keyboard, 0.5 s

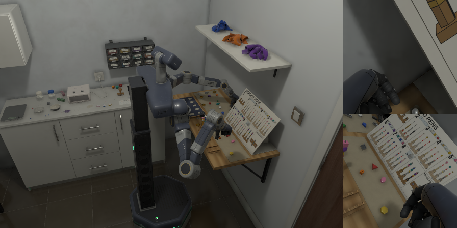R 295 996 1197, 0 100 0, 70 0 72, 13, tips 17 27 106, 18 66 108, 6 43 74, -10 40 66, -21 39 59. L 527 1156 1742, 2 97 -24, -99 -1 -10, 11, tips 17 -29 106, 17 -65 108, 6 -43 74, -10 -40 66, -22 -39 60. Base. Camera 2062, 0 57 82, 100 0 0

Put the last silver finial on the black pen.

L> d2 f14 w1
